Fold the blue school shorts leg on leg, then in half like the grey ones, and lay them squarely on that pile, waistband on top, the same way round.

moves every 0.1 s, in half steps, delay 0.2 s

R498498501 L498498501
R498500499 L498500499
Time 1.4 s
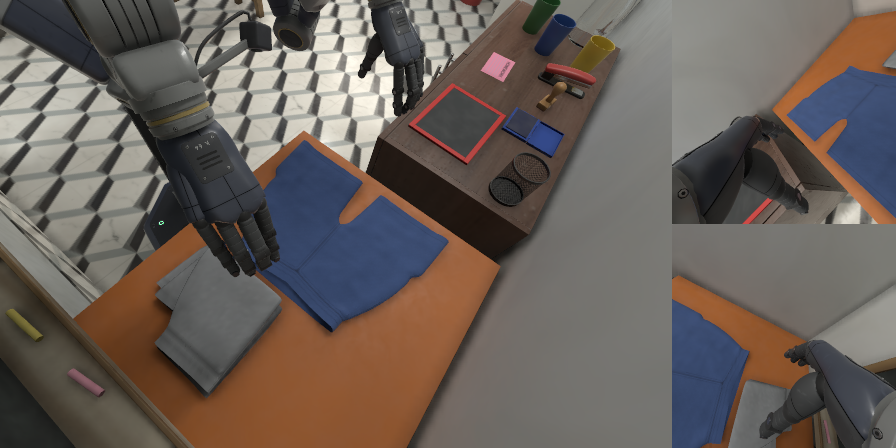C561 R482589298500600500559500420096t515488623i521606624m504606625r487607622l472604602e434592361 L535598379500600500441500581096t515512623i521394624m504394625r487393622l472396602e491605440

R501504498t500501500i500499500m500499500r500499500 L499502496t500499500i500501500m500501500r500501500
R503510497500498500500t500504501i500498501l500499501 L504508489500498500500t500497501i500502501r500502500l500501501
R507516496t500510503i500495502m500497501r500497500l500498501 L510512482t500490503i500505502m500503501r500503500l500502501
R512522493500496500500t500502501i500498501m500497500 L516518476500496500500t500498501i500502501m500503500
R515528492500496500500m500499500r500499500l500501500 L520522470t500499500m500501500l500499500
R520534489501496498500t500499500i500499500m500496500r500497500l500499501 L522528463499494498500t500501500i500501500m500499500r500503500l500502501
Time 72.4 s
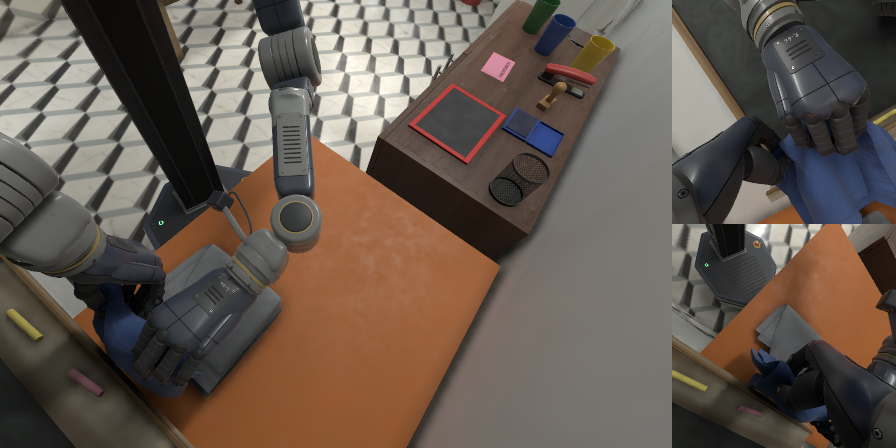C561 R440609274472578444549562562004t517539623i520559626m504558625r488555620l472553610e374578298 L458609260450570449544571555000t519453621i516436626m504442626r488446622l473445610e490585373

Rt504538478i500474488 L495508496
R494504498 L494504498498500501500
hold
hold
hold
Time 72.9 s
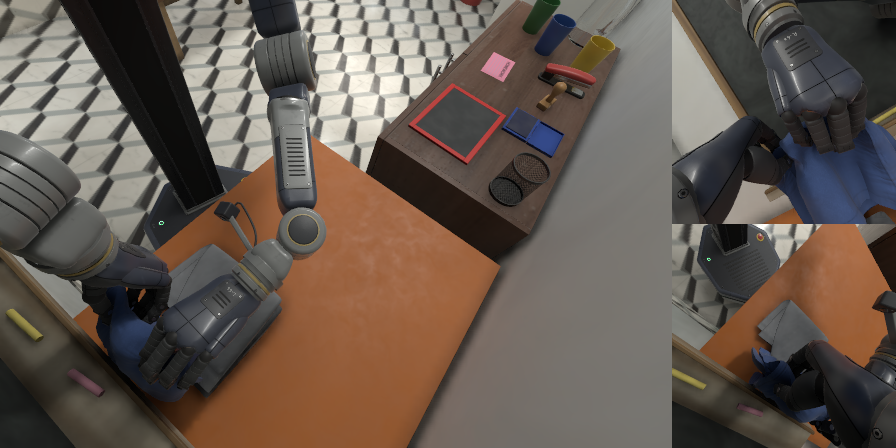C561 R440612273471576442547564560004t516539624i519559626m503557625r488555620l472553610e374578299 L458612259447566447541575552000t519453621i515436626m504442626r488446622l473445610e489585372

hold
hold
L495500496
L493500496
hold
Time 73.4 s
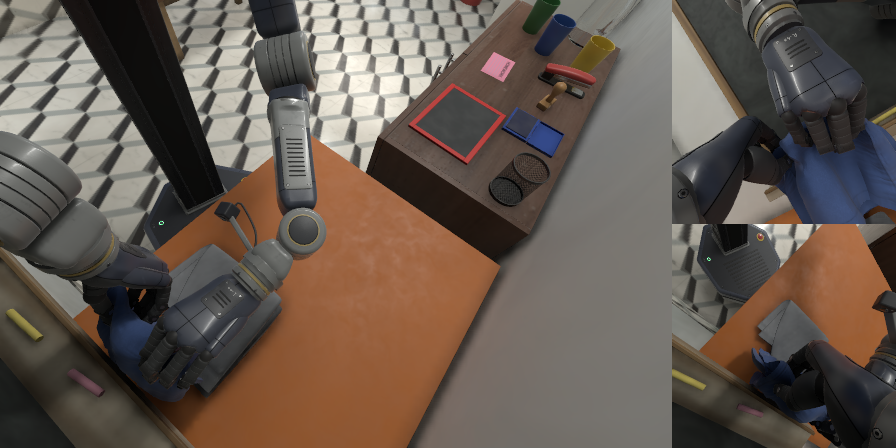C561 R440612273471576442547564560004t516539624i519559626m503557625r488555620l472553610e374578299 L458612259447566447541575552000t519453621i515436626m504442626r488446622l473445610e489585372

hold
hold
hold
hold
hold
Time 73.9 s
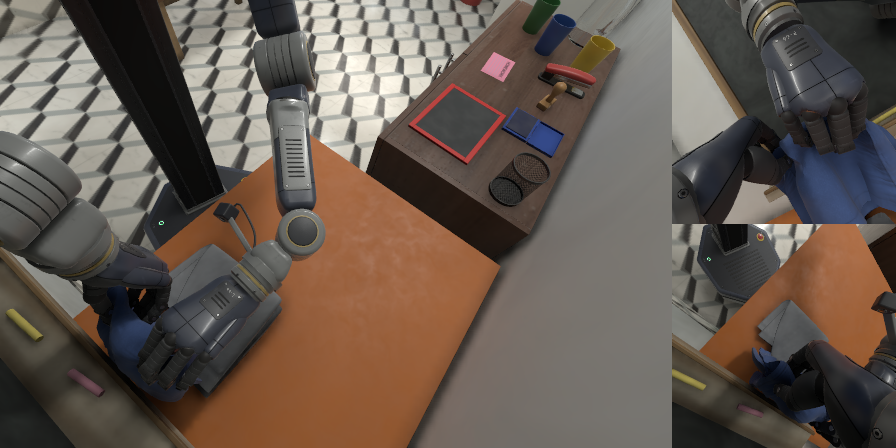C561 R440612273471576442547564560004t516539624i519559626m503557625r488554620l472553610e374578299 L457612259447566447541575552000t519453621i515436626m504442626r488446622l473445610e489585372

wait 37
Re508504502
Re516518515
Re523528526
Re523528526
hold
hold
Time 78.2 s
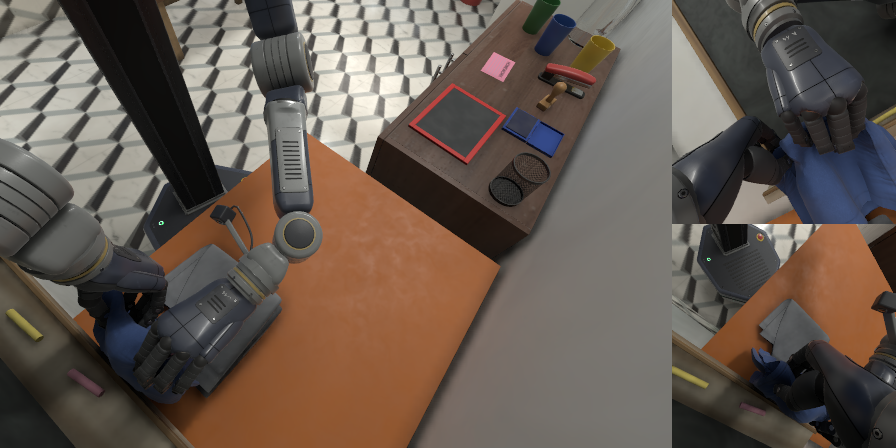C561 R439612272471577443548563561004t516539624i519559626m503557625r488555620l472553610e377583304 L456612258448567447542574552000t519453621i515436626m504442626r488446622l473445610e489585372

R499498502498500501500
hold
R499498502
hold
hold
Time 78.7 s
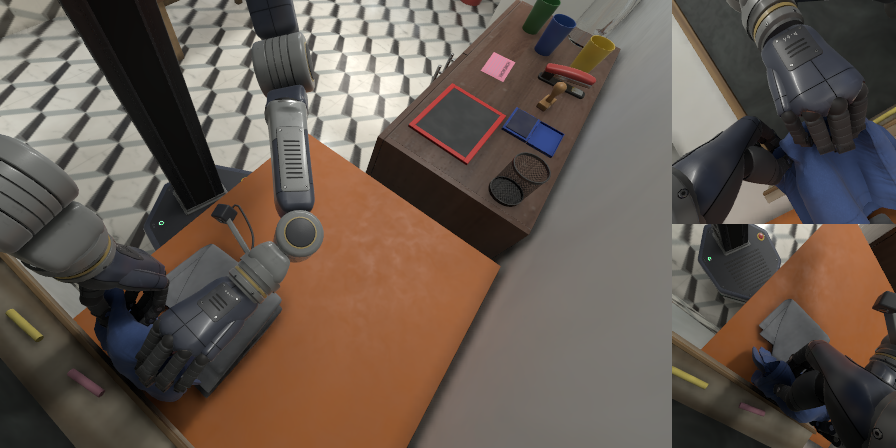C561 R439612272470576442547564560004t516539624i519559626m503557625r488555620l472553610e378584304 L457612258448567447542574552000t519453621i515436626m504442626r488446622l473445610e489585372

hold
hold
hold
hold
hold
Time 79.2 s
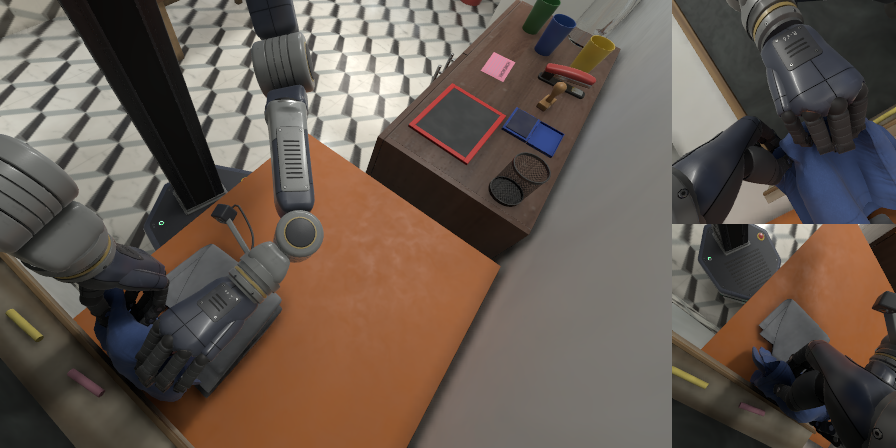C561 R439612273470576442547564560004t516539624i519559626m503557625r488555620l472553610e378584304 L457612258448567447542574552000t519453621i515436626m504442626r488446622l473445610e489585372

hold
hold
hold
hold
hold
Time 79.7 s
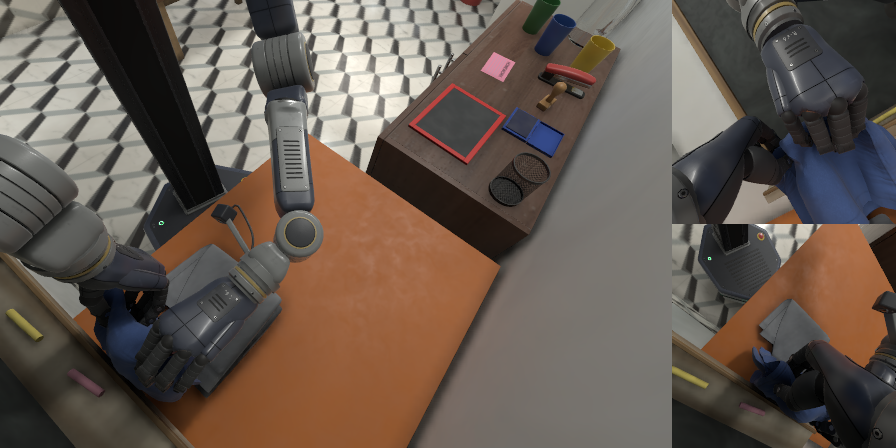C561 R439612272470576442547564560004t516539624i519559626m503557625r488555620l472553610e378584304 L457612258448567447542574552000t519453621i515436626m504442626r488446622l473445610e489585372

hold
hold
hold
hold
hold
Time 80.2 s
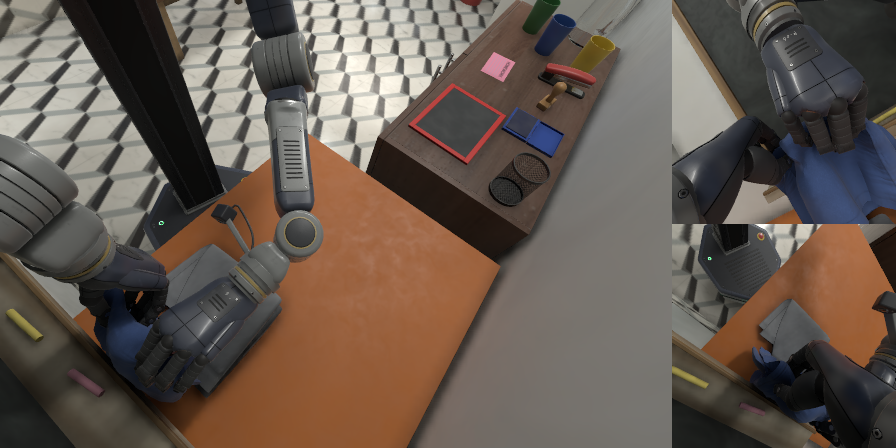C561 R439612272470576442547564560004t516539624i519559626m503557625r488555620l472553610e378584304 L457612258448567447542574552000t519453621i515436626m504442626r488446622l473445610e489585372

hold
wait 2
R501502504 L501500502
R501506504 L501504504
R501508504 L501508504
R501510504 L503512505
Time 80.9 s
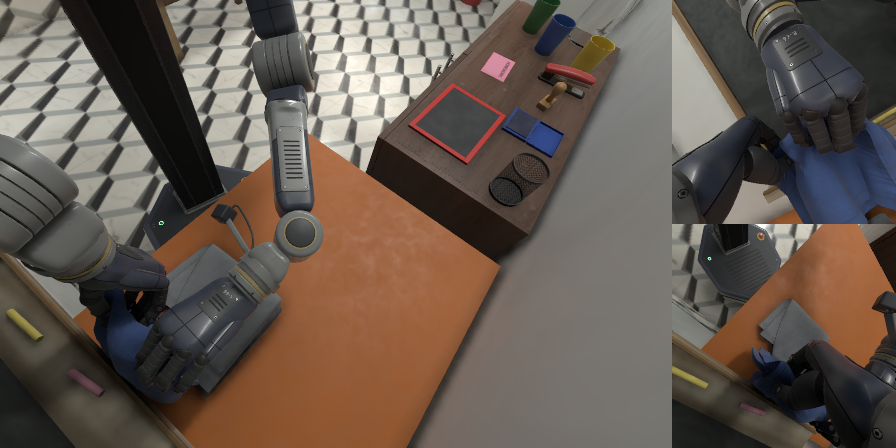C561 R439612273471576442547564560004t516539624i519559626m503557625r488554620l472553610e378584304 L457612258448567447542574552000t519453621i515436626m504442626r488446622l473445610e489585372

R500512506 L503512505
R500514506 L502512507
R502514507 L504514507
R504516507 L504518507
R505518510 L506518508
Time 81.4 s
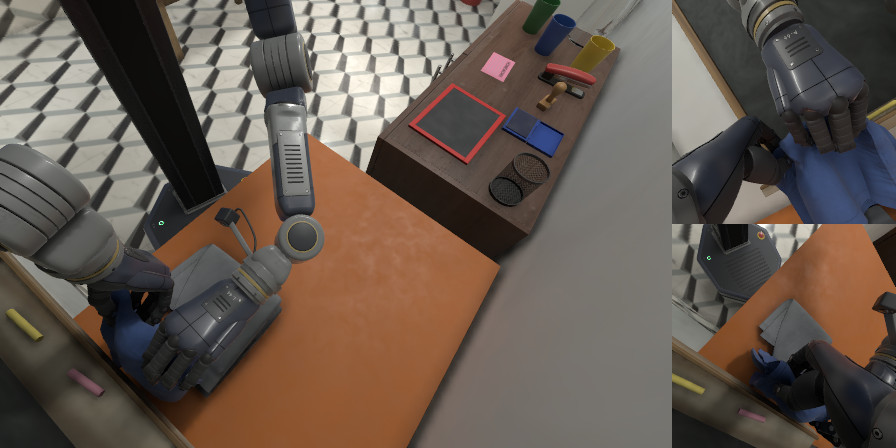C561 R440616273470576442547564560004t516539624i519559626m503557625r488554620l472553610e378586306 L457616259448567447542574552000t519453621i515436626m504442626r488446622l473445610e488585372

R505520510 L505520510
R507520512 L507520512
R508520515 L509520513
R510520516 L512522514
R512522516 L514524517
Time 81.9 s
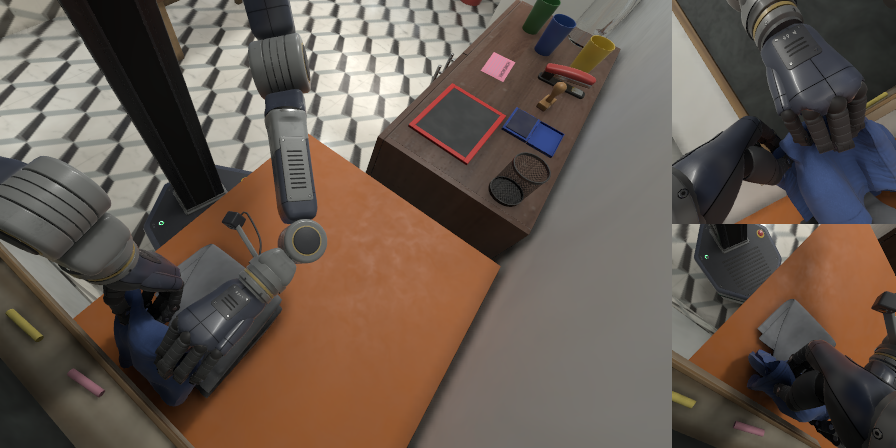C561 R441621275470576442547564560004t516539624i519559626m503557625r488554620l472553610e378588308 L459622261448567447542574552000t519453621i515436626m504442626r488446622l473445610e488586372

R513524521500500500500 L514524521
R516524524 L516524524
R516522528502500499500 L519524527
R518522529 L521524527
R520522529501500498500 L520522529
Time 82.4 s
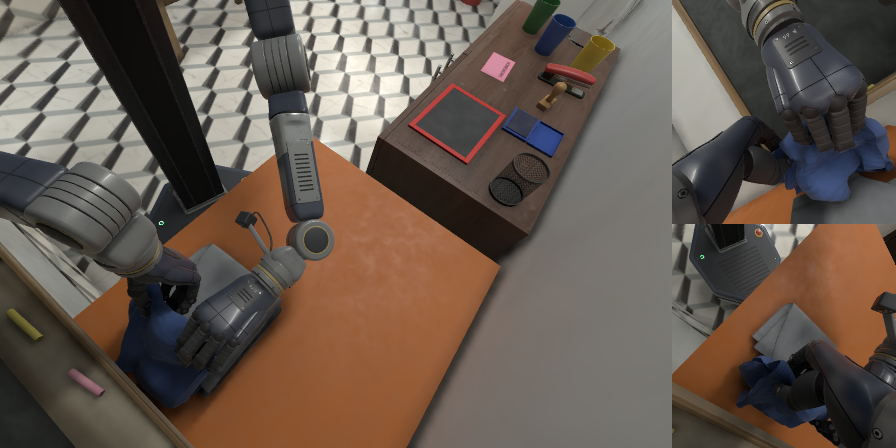C561 R445628280470576442547564560004t516539624i519559626m503557625r488554620l472553610e380590311 L463629266447567447542574552000t519453621i515436626m504442626r488446622l473445610e488587374

R520522529503500497500 L522522530502500501500
R522520532 L522522530
R522518532503502497500 L522520530502500499500r500501500
R522518532 L520518531
R520516531502500499500m502488494 L522516532501500498500e514508521
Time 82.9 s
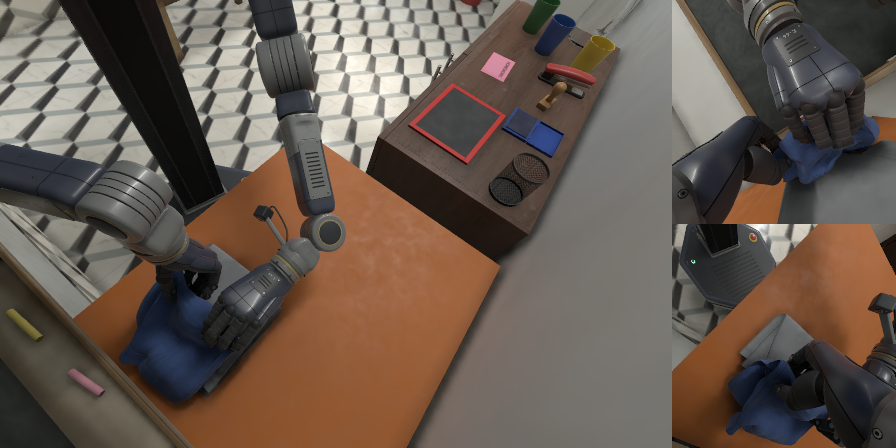C561 R451634288472578445549561562004t516539624i519559626m503557625r488554620l472553610e383592314 L469636273447567448542574553000t519453621i516436626m504442626r488446622l473445610e490589378

R520514531502498499500 L520516531501500498500e514506521
R520512529501500496500 L520514529502498499500e509506517
R519510527501500496500 L519510527502500499500e505504516
R517508526 L517510526502500499500
R516506524502500499500 L516508522502500499500
